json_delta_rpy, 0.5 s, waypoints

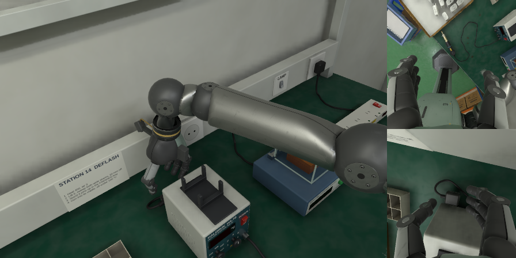R 734 -533 90, 16 2 -99, -47 -88 -9, 60, tips 0 -39 145, 23 38 146, 0 38 146, -23 38 146. L 481 -69 462, 0 0 -100, 0 -100 0, 126, tips 0 76 145, 23 -74 147, 0 -74 147, -23 -74 147. Camera 558 -70 626, 15 -77 -62, -99 -14 -7

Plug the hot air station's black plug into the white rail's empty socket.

{"right": {"position": {"x": -12.6, "y": 9.2, "z": -42.6}, "rotation": {"roll": -0.1, "pitch": 2.0, "yaw": 0.8}, "grip": 0.48, "thumb": {"thumb_x": 0.0, "thumb_y": -0.5, "thumb_z": 0.0}, "index": {"index_x": 0.0, "index_y": -0.1, "index_z": 0.3}, "middle": {"middle_x": 0.0, "middle_y": -0.1, "middle_z": 0.3}, "ring": {"ring_x": 0.0, "ring_y": -0.1, "ring_z": 0.3}}, "left": {"position": {"x": 0.0, "y": -0.3, "z": 0.0}, "rotation": {"roll": -0.1, "pitch": -0.1, "yaw": 0.0}}}
